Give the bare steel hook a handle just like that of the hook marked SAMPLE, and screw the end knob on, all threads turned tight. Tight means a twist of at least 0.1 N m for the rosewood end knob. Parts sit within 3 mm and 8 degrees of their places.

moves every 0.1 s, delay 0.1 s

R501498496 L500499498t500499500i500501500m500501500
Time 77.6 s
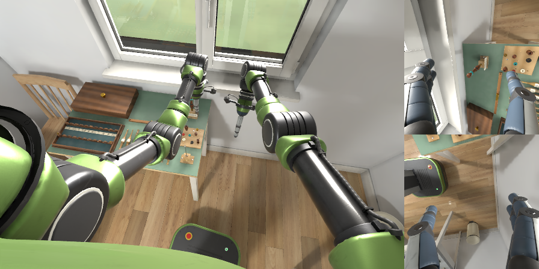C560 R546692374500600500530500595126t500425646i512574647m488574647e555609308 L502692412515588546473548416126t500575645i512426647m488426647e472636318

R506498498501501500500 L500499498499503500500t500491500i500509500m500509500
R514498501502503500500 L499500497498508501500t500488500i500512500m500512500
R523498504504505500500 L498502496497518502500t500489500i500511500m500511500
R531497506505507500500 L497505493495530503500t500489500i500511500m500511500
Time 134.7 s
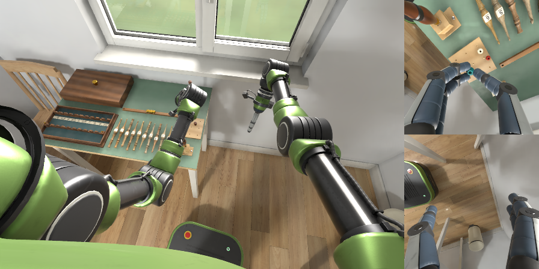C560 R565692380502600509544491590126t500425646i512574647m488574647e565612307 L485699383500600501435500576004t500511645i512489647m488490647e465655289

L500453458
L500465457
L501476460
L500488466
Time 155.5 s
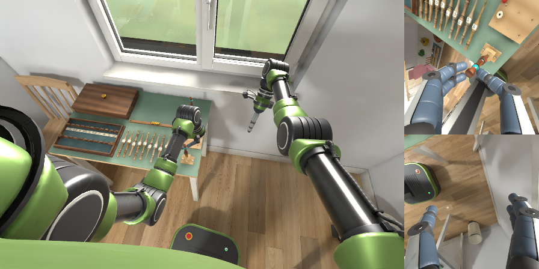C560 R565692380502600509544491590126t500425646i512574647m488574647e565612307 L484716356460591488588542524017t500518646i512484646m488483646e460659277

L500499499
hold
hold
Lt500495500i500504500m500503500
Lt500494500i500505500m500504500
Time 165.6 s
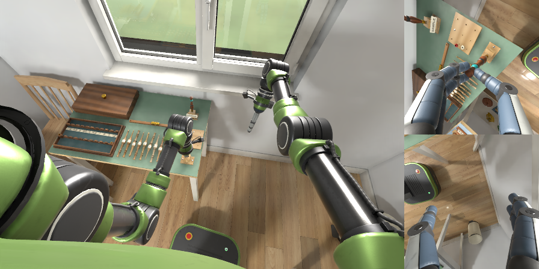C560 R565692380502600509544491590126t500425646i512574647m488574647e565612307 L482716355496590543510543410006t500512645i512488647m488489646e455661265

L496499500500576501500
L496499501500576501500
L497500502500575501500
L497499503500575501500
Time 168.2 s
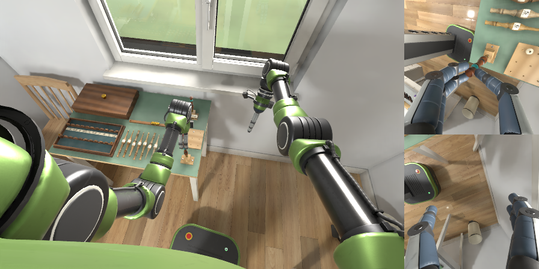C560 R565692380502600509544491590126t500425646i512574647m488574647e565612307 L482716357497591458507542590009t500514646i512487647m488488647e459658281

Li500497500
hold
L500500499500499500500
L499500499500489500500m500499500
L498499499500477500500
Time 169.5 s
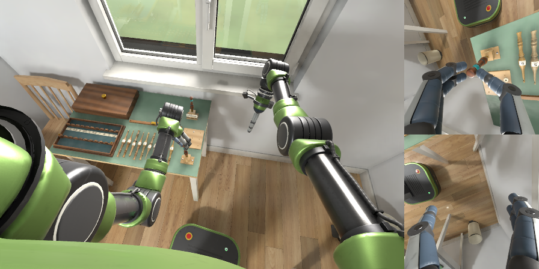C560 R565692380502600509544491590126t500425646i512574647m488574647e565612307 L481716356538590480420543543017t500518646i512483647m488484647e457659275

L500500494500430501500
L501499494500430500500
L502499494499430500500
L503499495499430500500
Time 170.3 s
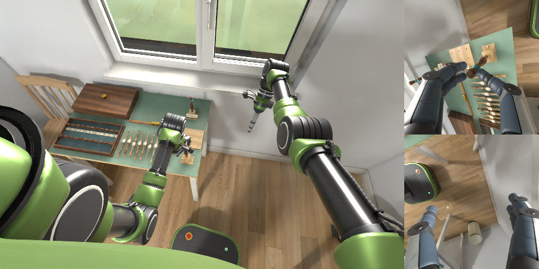C560 R565692380502600509544491590126t500425646i512574647m488574647e565612307 L482717355520590538458543420017t500518646i512483647m488484647e455661265

L504499498499429500500
L504499499500430499500
L504499500500430499500
L504499501500430499500
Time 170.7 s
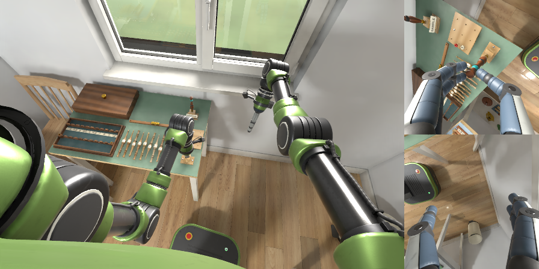C560 R565692380502600509544491590126t500425646i512574647m488574647e565612307 L483716355487591540528542414017t500518646i512483647m488484647e456661266

L504499502499430499500
L503499503499430500500
L502499503500430500500
L501499503500431500500
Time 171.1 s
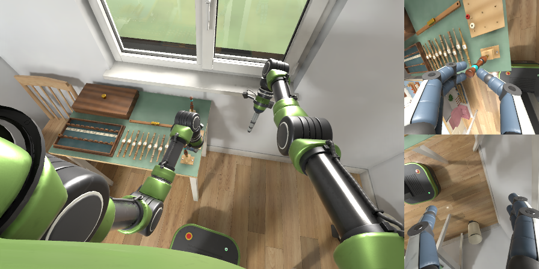C560 R565692380502600509544491590126t500425646i512574647m488574647e565612307 L483716356462591519581542460017t500518646i512483647m488484647e458660272

L501500502500440499500
L500499502501453499500t500496500i500505500m500504500
L500499500501471500500t500495500i500506500m500505500
L500499500501486500500t500495500i500506500m500505500
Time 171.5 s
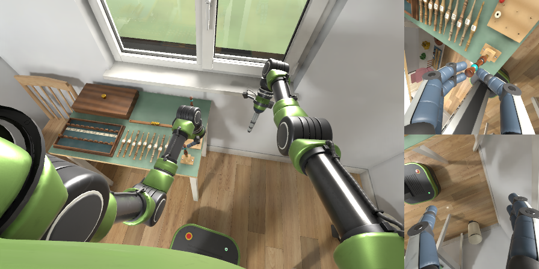C560 R565692380502600509544491590126t500425646i512574647m488574647e565612307 L483717356459591489588542522016t500517646i512484647m488484647e460659277

L500499499t500495500i500506500m500505500
Lt500498499i500502499m500501499
Lt500496498i500504498m500503498
Lt500493496i500506496m500506497
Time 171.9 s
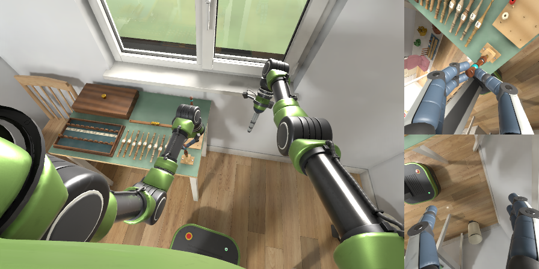C560 R565692380502600509544491590126t500425646i512574647m488574647e565612307 L484716356461591485585542533008t500514646i512488648m488488647e460659278

Lt500491496i500507497m500507497
L500499499500502500500
L500499498500511500500m500506498
L501499497500523500500
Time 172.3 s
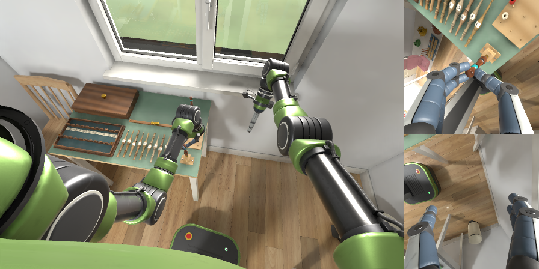C560 R565692380502600509544491590126t500425646i512574647m488574647e565612307 L484717356461591485585542533007t500512645i512489646m488488646e460659277

L501499495500541500500
L500499494500556500500
L500499493500565500500
L499499493500569500500
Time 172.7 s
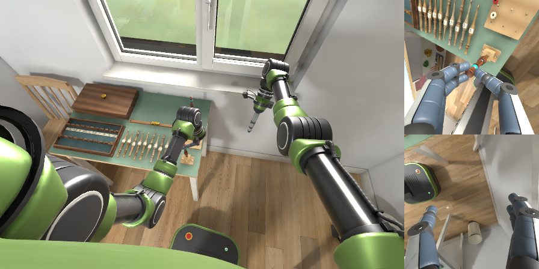C560 R565692380502600509544491590126t500425646i512574647m488574647e565612307 L483717356458591501591542499007t500512645i512489646m488488646e459659275

L498499494500570500500
L497499495500570500500
L496499496500570500500
L496499497500570500500
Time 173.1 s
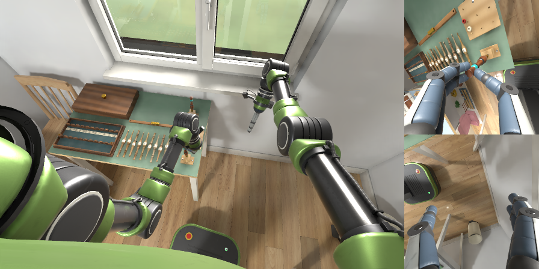C560 R565692380502600509544491590126t500425646i512574647m488574647e565612307 L483717355468591527570542442007t500512645i512489646m488488646e457660268

L496499497500570500500
L496499498500570500500
L496499499500570500500
L496499500500570501500
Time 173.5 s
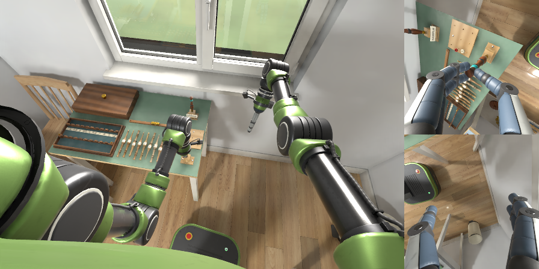C560 R565692380502600509544491590126t500425646i512574647m488574647e565612307 L482717355501590543499543410007t500512645i512489646m488488646e455661264

L496499500500571501500
L496499501501571501500
L497499502501571501500
L498499503501570501500
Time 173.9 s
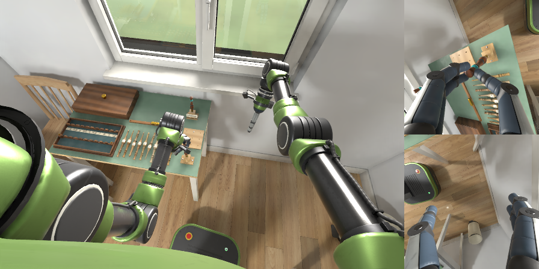C560 R565692380502600509544491590126t500425646i512574647m488574647e565612307 L482717355528590532441543431006t500512645i512489646m488488646e455661266

L499499503500570501500
L499499503500570501500
L500499503500571500500
L501499503501571500500
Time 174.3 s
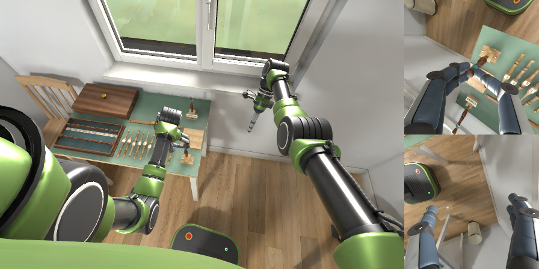C560 R565692380502600509544491590126t500425646i512574647m488574647e565612307 L481717356543590503410543494006t500512645i512489646m488488646e456660272

L503499503501570500500
L504499502501570500500
L504499501501570500500
L504499501501568500500
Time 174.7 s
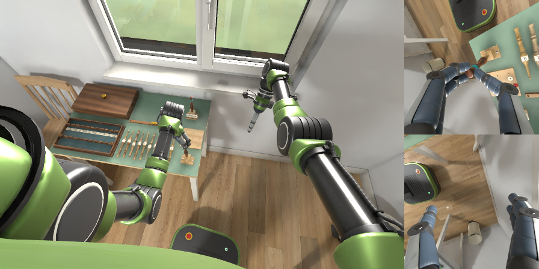C560 R565692380502600509544491590126t500425646i512574647m488574647e565612307 L482717357529590468439543566006t500512645i512489646m488488646e458659278

L504499501502559500500
L503499500501547500500
L502499500501529500500
hold
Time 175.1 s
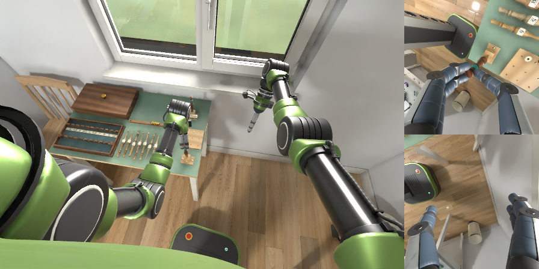C560 R565692380502600509544491590126t500425646i512574647m488574647e565612307 L482717357502591458496542590006t500512645i512489646m488488646e459658281

hold
hold
hold
Lt500495498i500505498m500505498
Lt500498499i500502499m500502499
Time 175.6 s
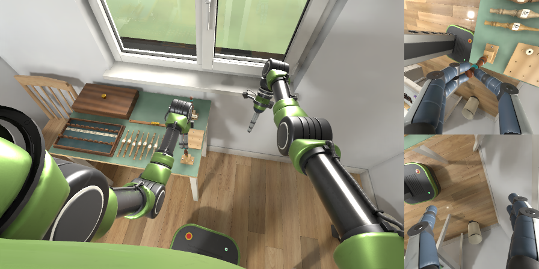C560 R565692380502600509544491590126t500425646i512574647m488574647e565612307 L483717357497591458507542590007t500513645i512489646m488488646e460658281

Lt500501500i500499500m500499500
Lt500502500i500498500m500498500
Lt500503500i500496500m500496500
Li500497500m500497500
hold
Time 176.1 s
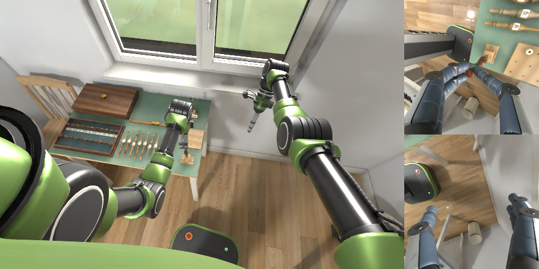C560 R565692380502600509544491590126t500425646i512574647m488574647e565612307 L483717357497591458507542590012t500515645i512486647m488486646e460658281

Li500498500
L500499498500499500500t500501500m500499500
L499499498500489500500
L498499498500475500500
L496499498500456500500
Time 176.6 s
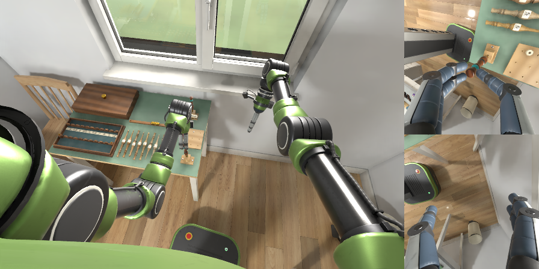C560 R565692380502600509544491590126t500425646i512574647m488574647e565612307 L482717357499591458502542591016t500517645i512484647m488484646e459658281

L495499497500440500500
L495499497500430500500
L496499496500426500500
L497500495500425500500
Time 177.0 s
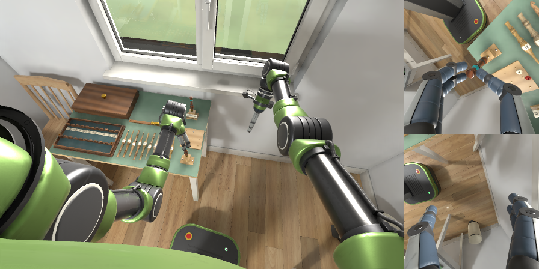C560 R565692380502600509544491590126t500425646i512574647m488574647e565612307 L482717356526590466447543573016t500517645i512484647m488484646e458659278

L497500495500425500500
L498500494499425500500
L499499494499425500500
L501499494499425500500
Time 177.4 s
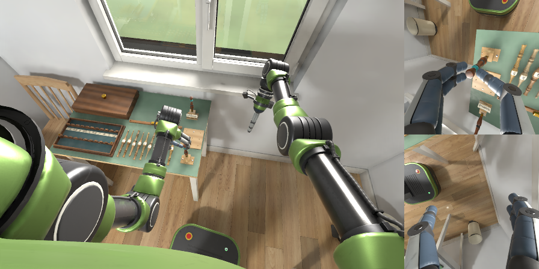C560 R565692380502600509544491590126t500425646i512574647m488574647e565612307 L481717356543590497410543508016t500517645i512484647m488484646e456660272

L502500494499425500500
L503500495499425500500
L503499495499425500500
L504499496499425500500
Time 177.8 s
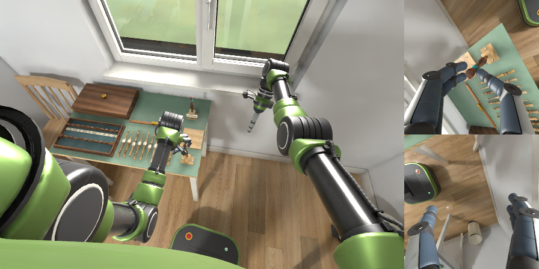C560 R565692380502600509544491590126t500425646i512574647m488574647e565612307 L482717355532590530435543438016t500517645i512484647m488484646e455661266

L504499497499425500500
L505500498499424500500
L505500499499424500500
L505499500499424500500
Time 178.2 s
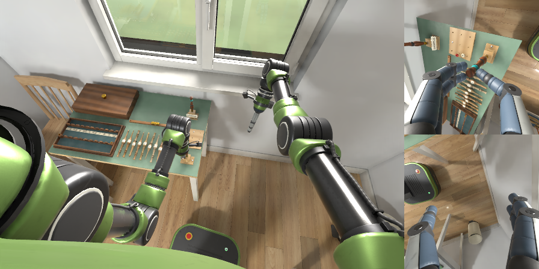C560 R565692380502600509544491590126t500425646i512574647m488574647e565612307 L483717355498590543504543410016t500517645i512484647m488484646e455661265

L504499500499425499500
L504499501500425499500
L503499502500425499500
L502499503500424499500
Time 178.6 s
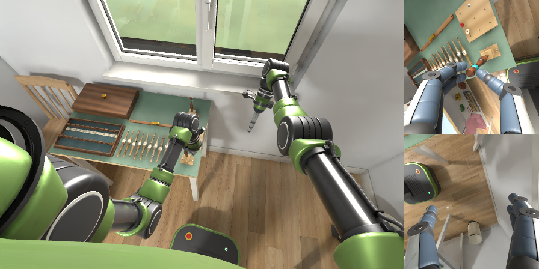C560 R565692380502600509544491590126t500425646i512574647m488574647e565612307 L483717356467591527570542443016t500517645i512484647m488484646e457660269

L501499503500426499500
L501499503500436499500
L501499502500450500500t500497500i500504500m500504500
L501499501500469500500t500496500i500505500m500505500
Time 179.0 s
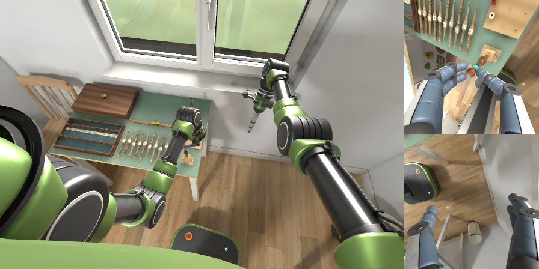C560 R565692380502600509544491590126t500425646i512574647m488574647e565612307 L483717356458591498591542504016t500517645i512484647m488484646e460659275

L500499499i500505500
Lt500496500i500505500m500505500
Lt500501500i500501500m500505500
Lt500499499i500502499m500501499
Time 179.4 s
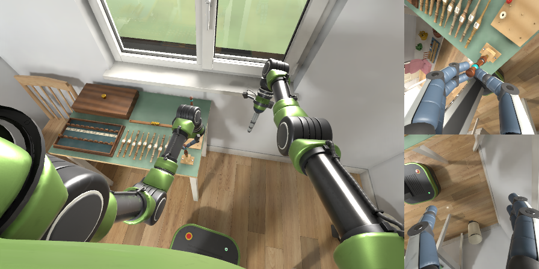C560 R565692380502600509544491590126t500425646i512574647m488574647e565612307 L484717356460591487586542528009t500514645i512488647m488488647e460659277

Lt500496498i500504498m500502498
Lt500492497i500506498m500504498
L500499499500502500500t500491497i500506498m500505498
L500499498500512500500
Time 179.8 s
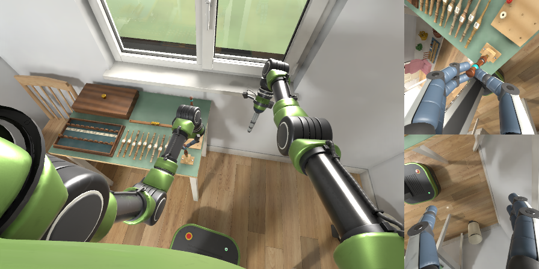C560 R565692380502600509544491590126t500425646i512574647m488574647e565612307 L484717356460591487586542528007t500513645i512489647m488489646e460659277

L501499497500525500500i500506497m500505498
L500499495500544500500
L500499494501559500500
L499499493500570500500
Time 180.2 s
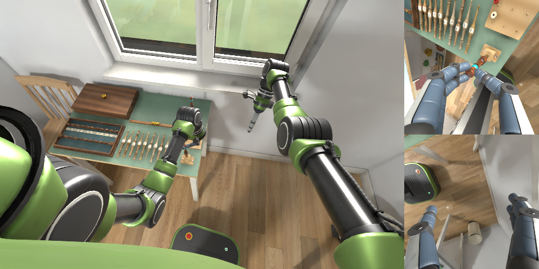C560 R565692380502600509544491590126t500425646i512574647m488574647e565612307 L484717356458591496590542508006t500513645i512489646m488489646e460659275

L499499494500574500500
L498499494500575500500
L497499495500575500500
L496499496500575500500
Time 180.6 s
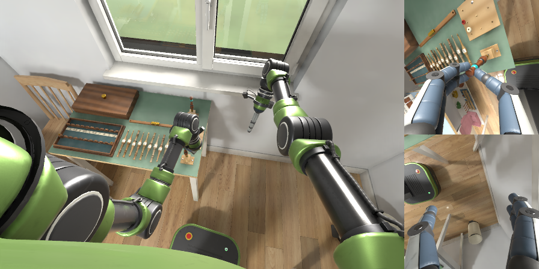C560 R565692380502600509544491590126t500425646i512574647m488574647e565612307 L483717355471591532562543434006t500513645i512489646m488489646e457660269

L495499497500575500500
L495499498500575500500
L495500499500576500500
L496500500500576501500
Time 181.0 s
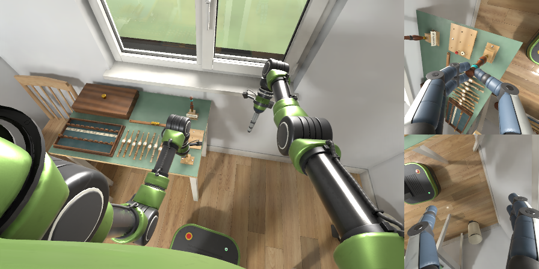C560 R565692380502600509544491590126t500425646i512574647m488574647e565612307 L482717355505590543491543410006t500513645i512489646m488489646e455661264

L496499501500576501500
L497499501500575501500
L497499502500575501500
L498499503501575501500
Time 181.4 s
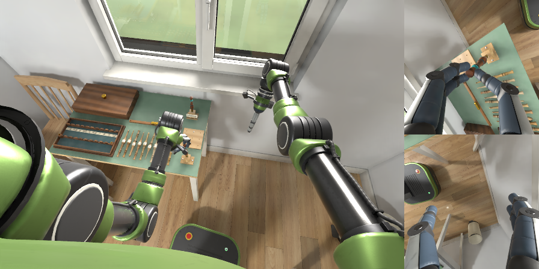C560 R565692380502600509544491590126t500425646i512574647m488574647e565612307 L482717356536590525427543448006t500512644i512489646m488489646e455661266

L499499503501576501500
L500499503501576501500
L501499503501576501500
L502499503501575500500
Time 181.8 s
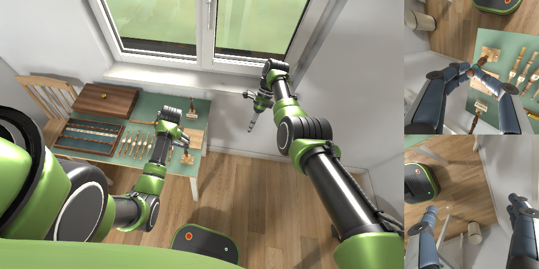C560 R565692380502600509544491590126t500425646i512574647m488574647e565612307 L482717356542590490412543521006t500512644i512489646m488489646e456660272

L503499503501575500500
L504499503501575500500
L504499501501573500500
L504499501501563500500
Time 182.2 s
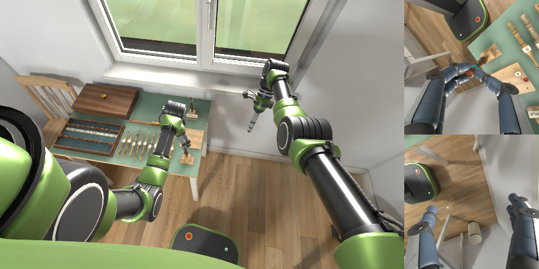C560 R565692380502600509544491590126t500425646i512574647m488574647e565612307 L482717357524590464450543575006t500512644i512489646m488489646e458658279

L503499500501550500500
L502499500501531500500
L501499499501516500500
hold
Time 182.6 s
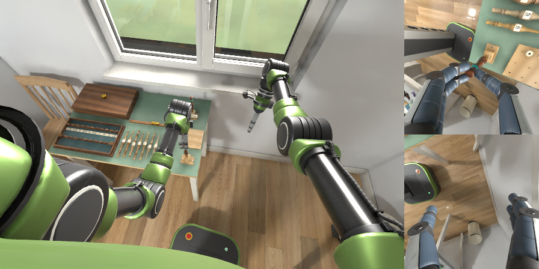C560 R565692380502600509544491590126t500425646i512574647m488574647e565612307 L482717357499590457503543590006t500512644i512489646m488489646e459658281

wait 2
Lt500495498i500505498m500504498
Lt500498500i500502500m500501500
Lt500501500i500499500m500499500
Lt500502500i500498500m500498500
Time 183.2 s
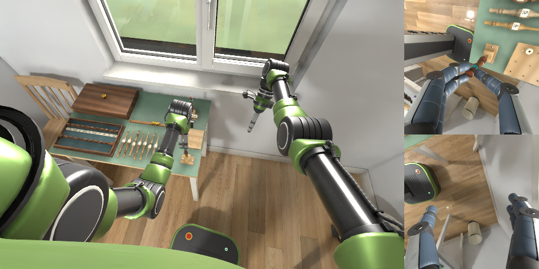C560 R565692380502600509544491590126t500425646i512574647m488574647e565612307 L483717357497591458508542590006t500513645i512489646m488489646e459658281

Lt500503500i500497500m500497500
hold
hold
Li500498500m500498500
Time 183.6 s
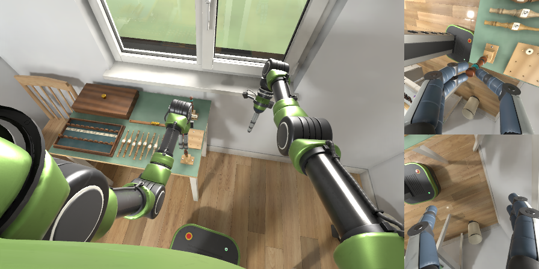C560 R565692380502600509544491590126t500425646i512574647m488574647e565612307 L483717357497591458508542590013t500516645i512485647m488486646e459658281

L500499498500498500500t500501500m500498500
L499499498500488500500
L498499498500475500500
L496500498500456500500
L495500498499440500500m500499500
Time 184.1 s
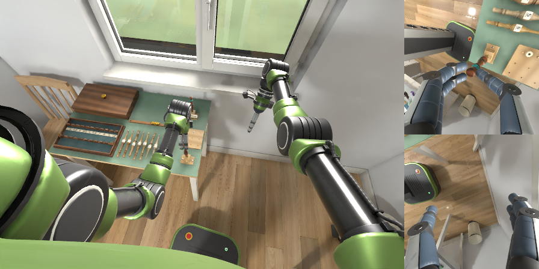C560 R565692380502600509544491590126t500425646i512574647m488574647e565612307 L482717357502591458498542591016t500517645i512484647m488484646e459658281

L495500497499430500500t500501500
L496499496500426500500
L497499495500425501500
L497499494500425501500
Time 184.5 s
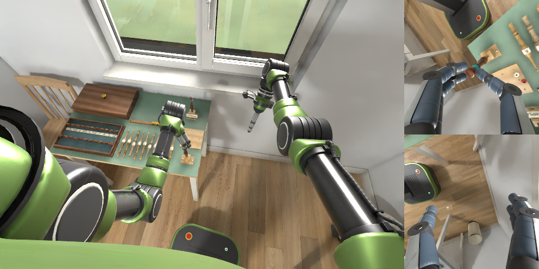C560 R565692380502600509544491590126t500425646i512574647m488574647e565612307 L482717356529590468439543567017t500517645i512484647m488483646e457659277

L498499494499425500500
L500499494499425500500
L501500494499425500500
L502500494499425500500
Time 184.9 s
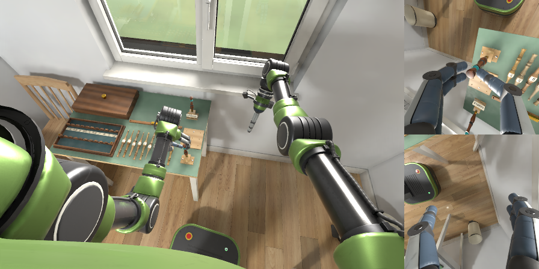C560 R565692380502600509544491590126t500425646i512574647m488574647e565612307 L481717356543590501410543498017t500518645i512484647m488483646e456660270

L502500495499425500500
L503499495499424500500
L504499496499424500500
L505499497499424500500
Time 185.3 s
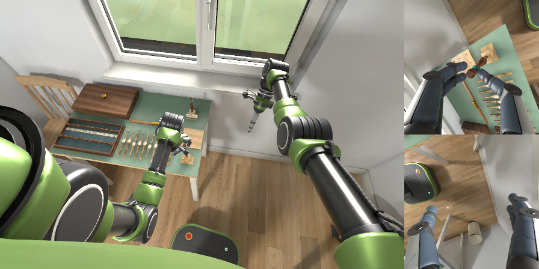C560 R565692380502600509544491590126t500425646i512574647m488574647e565612307 L482717355528590533442543431017t500518645i512484647m488483646e455661265

L505499498499425500500
L505500499499425500500
L504500500499425500500
L504500500499424500500
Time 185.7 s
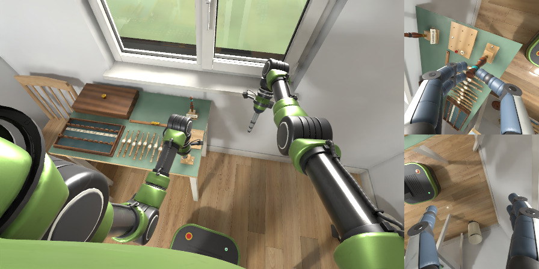C560 R565692380502600509544491590126t500425646i512574647m488574647e565612307 L483717355498590543504543410017t500518645i512484647m488483646e456661266

L504499501500424499500
L503499502500424499500
L503499503500425499500
L502499503500427499500
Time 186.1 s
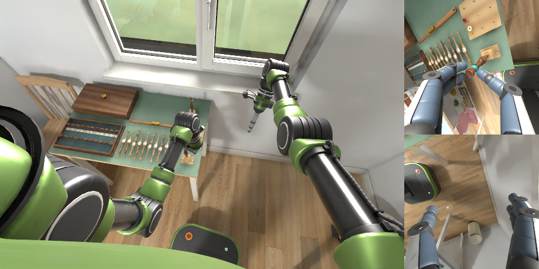C560 R565692380502600509544491590126t500425646i512574647m488574647e565612307 L483717356464591523577542452017t500518645i512484647m488483646e458660271

L501499503500436500500
L500499502500450500500t500497500i500505500m500504500
L500499500500469500500t500496500
Li500505500m500504500
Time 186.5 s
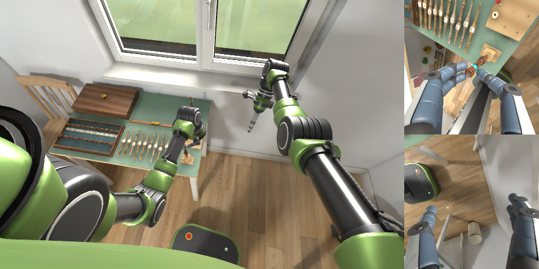C560 R565692380502600509544491590126t500425646i512574647m488574647e565612307 L483717356458591492589542516016t500517645i512485647m488484646e460659277

Lt500496500i500506499m500505500
L500499499t500501500i500506499m500505500
Lt500499500i500502500m500501500
L500499499500500500500t500495498i500502499m500502499
